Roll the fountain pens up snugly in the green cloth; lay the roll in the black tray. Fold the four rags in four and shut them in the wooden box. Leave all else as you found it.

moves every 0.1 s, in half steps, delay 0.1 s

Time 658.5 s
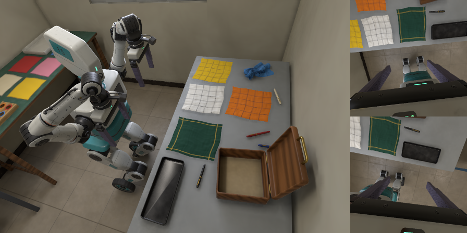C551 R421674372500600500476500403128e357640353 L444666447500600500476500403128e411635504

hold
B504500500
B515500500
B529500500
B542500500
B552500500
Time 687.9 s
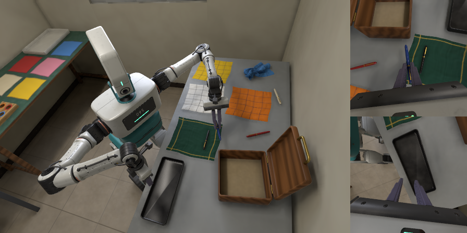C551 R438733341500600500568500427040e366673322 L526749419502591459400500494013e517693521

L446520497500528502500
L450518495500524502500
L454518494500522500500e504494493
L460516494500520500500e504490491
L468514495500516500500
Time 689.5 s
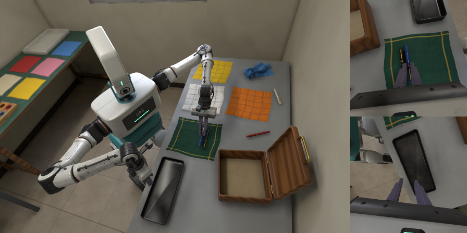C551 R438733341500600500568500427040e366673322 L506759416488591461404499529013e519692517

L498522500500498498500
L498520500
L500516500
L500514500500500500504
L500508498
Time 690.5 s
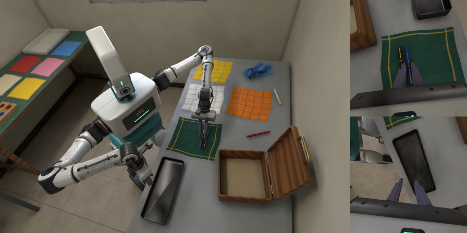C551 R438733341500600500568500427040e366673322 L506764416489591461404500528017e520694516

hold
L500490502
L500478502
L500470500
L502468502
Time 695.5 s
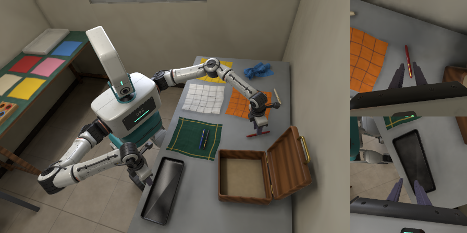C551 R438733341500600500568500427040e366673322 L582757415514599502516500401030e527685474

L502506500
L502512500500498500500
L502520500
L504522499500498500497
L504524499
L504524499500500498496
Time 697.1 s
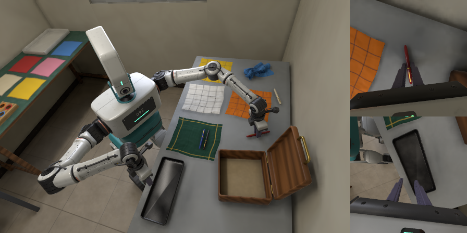C551 R438733341500600500568500427040e366673322 L584766415515599503518500402018e528689472

L500500500500500500496
hold
hold
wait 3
L498490500500502500500
L496480501500506500500
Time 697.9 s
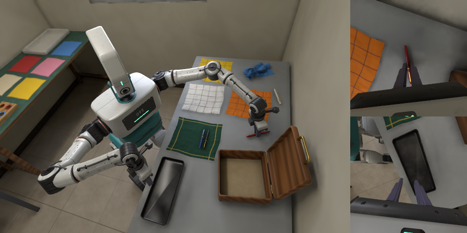C551 R438733341500600500568500427040e366673322 L584766415515599503518500402013e528689472

L491470502500510500500
L489466502500512500500e496476511
L489470502500512500500e495478513
L485476503500514500500
L483482505500518500500
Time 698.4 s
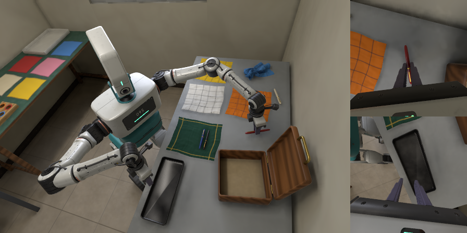C551 R438733341500600500568500427040e366673322 L581758415515599501509500400013e527685475

L478484506500522500500
L474488505502524502500
L472488504502524502500
L469488504500526500500
L466486505500528500500
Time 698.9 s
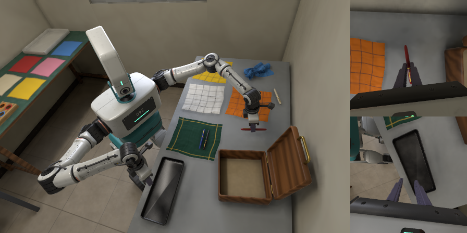C551 R438733341500600500568500427040e366673322 L575754417515599498488500401013e527683482

L464488507500530500500
L462490506500530500500
L462490504500530502500
L460492504500530502500e495494523
L460494504500530500500
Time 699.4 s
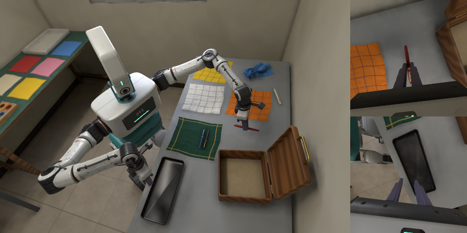C551 R438733341500600500568500427040e366673322 L565751418514599494461500408013e526683491

L458494503500530500500
L458494505502530502500
L458496505502532502500
L458498503500532500500
L460498504500530500500
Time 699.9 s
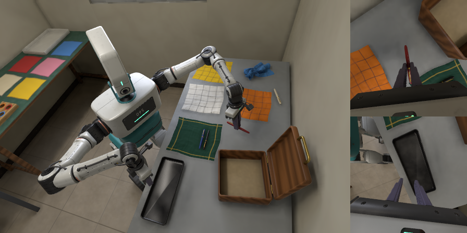C551 R438733341500600500568500427040e366673322 L554749419511599490435500424013e525683497

L461498502500530502500
L459498501500530502500
L458500503500530500500e495498513
L461500502500530500500
L461502500502530500500
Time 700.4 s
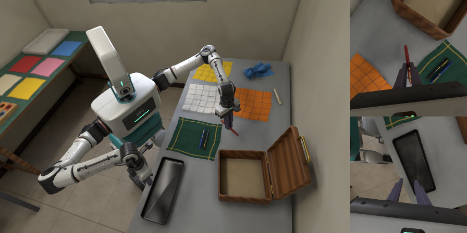C551 R438733341500600500568500427040e366673322 L542749419508599487416500446013e524683502

L459504500500530500500
L458506497500530502500
L458506495500530502500
L459506493500532500500
L459508493500532500500
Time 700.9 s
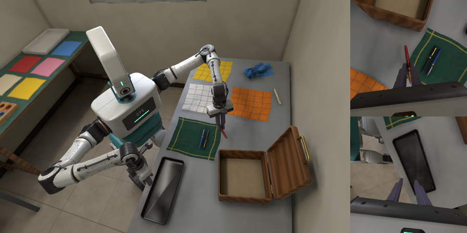C551 R438733341500600500568500427040e366673322 L531750419504599485404500472013e523684503

L459510493500530500500
L459510491500528502500e502496492
L461510490500528502500e501490488
L463510490500526500500e502496488
L467510493500524500500
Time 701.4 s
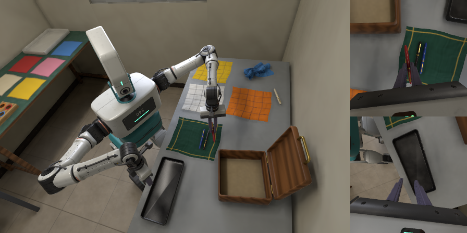C551 R438733341500600500568500427040e366673322 L520753416499599485400500501013e524684502

L471510494500522500500
L473510492500518500500
L477508493500516500500
L480508496500514502500
L482508496500512502500
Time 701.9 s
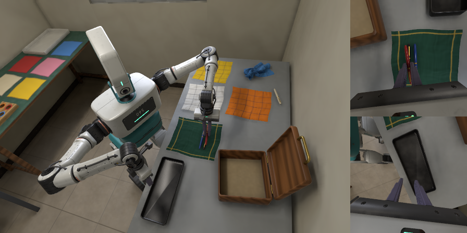C551 R438733341500600500568500427040e366673322 L512755414497599485402500520013e525684498

L486506497500510500500
L491502496
L494502499500504500500
L498500500500502500500
L500500500
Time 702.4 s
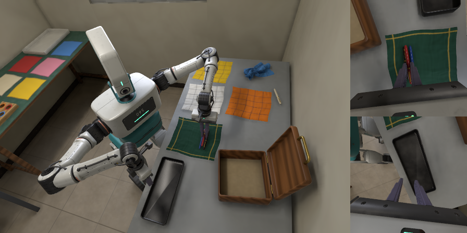C551 R438733341500600500568500427040e366673322 L509757413496599486404500528013e525684497

hold
hold
L500506500
L500512500
L498518500
L498520500
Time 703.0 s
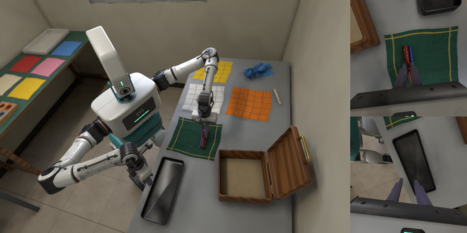C551 R438733341500600500568500427040e366673322 L509758413496599486404500528013e525685496

L500518500
L500514500500500500505
hold
hold
hold
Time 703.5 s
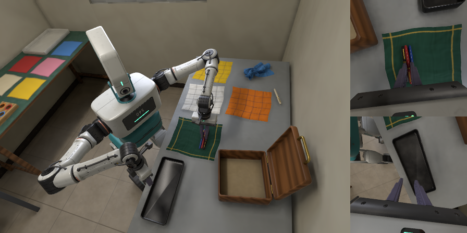C551 R438733341500600500568500427040e366673322 L508762413495599486404500528017e526686496

hold
hold
hold
hold
L500490500
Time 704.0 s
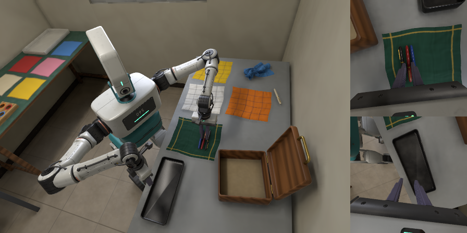C551 R438733341500600500568500427040e366673322 L508762413496599486404500528018e526686496

L500478500e496486501
L500468500
L500464502
L502470502500492500500
L503478503500484500504
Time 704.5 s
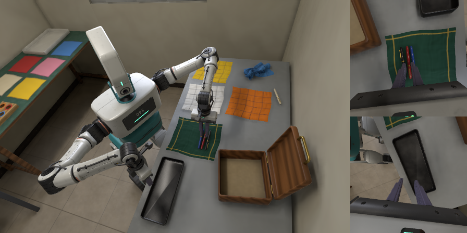C551 R438733341500600500568500427040e366673322 L508755413496599485404500527018e525684497

L503480503500478500500
L505480505500474500506
L509478506498472500500
L513478507498470500509
L514480509500470500500
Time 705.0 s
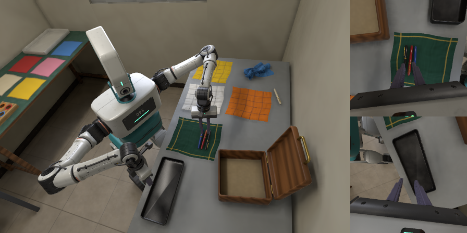C551 R438733341500600500568500427040e366673322 L510749415500599484400500504027e524682499

L516480510500470500500e494488511
L520480510500468498500e493488513
L522482513500468498505e495494513
L524486513498468500500e495498515
L528486514498470500503
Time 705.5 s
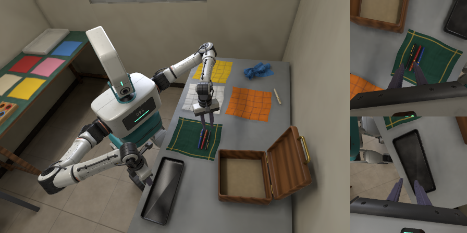C551 R438733341500600500568500427040e366673322 L515744418505599484403501474032e522680502

L529488516500470500500
L531488517500468500500
L535488520500468500500
L537488520498470498505
L539490520498470498500
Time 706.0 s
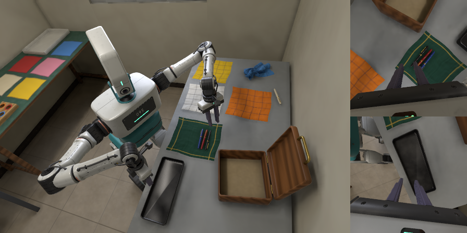C551 R438733341500600500568500427040e366673322 L524740423510598485415500447040e521681507

L541492521500468500500
L544494524500468500500
L546494524500468498505
L548494526500470498500e495502513
L550496525498470500500e495504513
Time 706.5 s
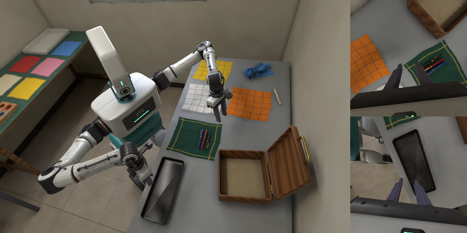C551 R438733341500600500568500427040e366673322 L536738429515598489435501424045e520683511

L548498524498470500500e496504511
L546498524500474498504
L542496523500478498500
L539500520500478500500
L533500517500482500500
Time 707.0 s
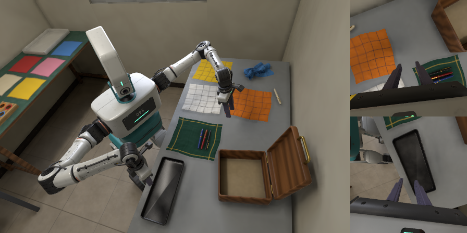C551 R438733341500600500568500427040e366673322 L548737436518598492456500410049e519684514

L528500514500486498500
L522500513500490498500
L516500510500492500500
hold
L502500500
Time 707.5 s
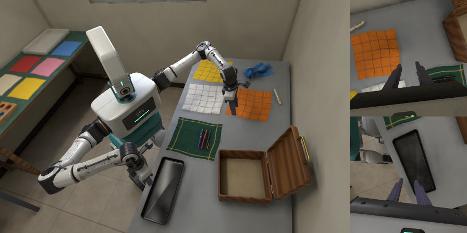C551 R438733341500600500568500427040e366673322 L555737440518598493467500406049e519685514

hold
hold
hold
L500500502500498500500
R498500500 B500500498
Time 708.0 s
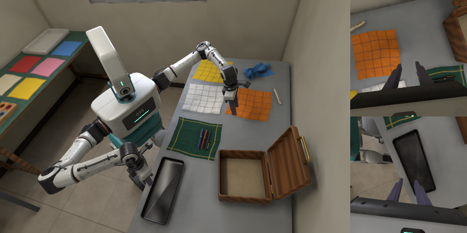C551 R438733341500600500568500427040e366673322 L555737440518598494467500406049e519685514

L500500502 B500500497
R496500499 L499500504 B500500496
R496500499500502500500 L501500506 B500500496
L500498508 B500500495
R498500498 L500498510500498500500 B500500494
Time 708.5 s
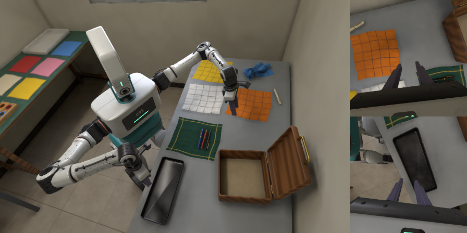C551 R436733341500600500567500426040e364673322 L555737439518598493466500406049e520685514

R497500497 L502500511 B500500492
R496500499 L501500513500496500500 B500500492
R496500499500502500500 L501500515 B500500491
L502500519500496500500 B500500490
R498500500 L502500519 B500500490
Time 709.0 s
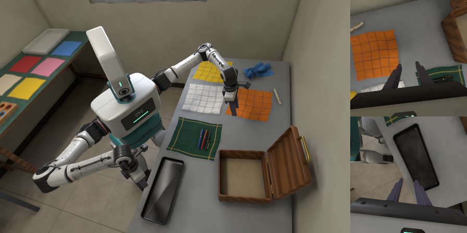C551 R432733339500600500564500423040e360674323 L555737438518598493466500406049e521687513

R498500500 L500500520500496500500 B500500489
R498500500 L501500523500496500500 B500500488
R496500499 L501500523500496500500 B500500488
L501500525500496500500 B500500487
L502500527500494500500 B500500487
